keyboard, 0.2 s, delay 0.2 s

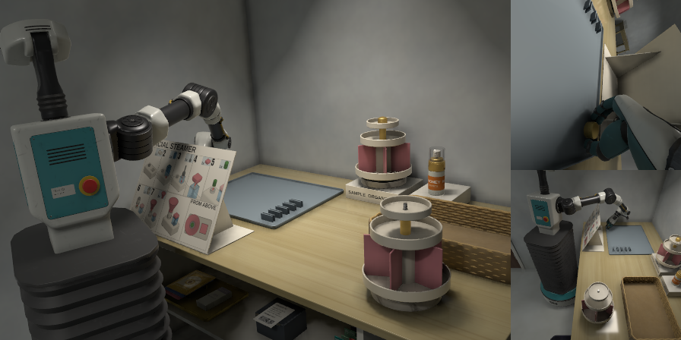R -272 576 1668, -47 87 -17, 33 0 -95, 36, tips 15 21 125, 23 73 126, 6 72 126, -10 40 66, -21 39 59. Base. Camera 1399, -2 28 96, 100 9 0

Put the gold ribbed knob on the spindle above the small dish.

> x27 thumb 1 7 -3 index 0 1 -2 middle 0 -1 -2 ring 0 0 -3 little 0 1 -2
